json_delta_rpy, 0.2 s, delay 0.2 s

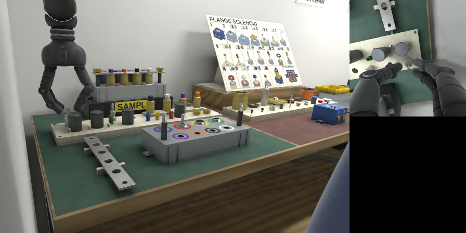R 805 275 84, 0 0 -100, 26 97 0, 26, tips 0 -25 177, 15 24 178, -15 24 178. Base. Camera 55 386 268, 81 -51 -28, -52 -85 4

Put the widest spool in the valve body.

{"arm": {"position": {"x": -0.1, "y": -1.0, "z": -0.2}}}
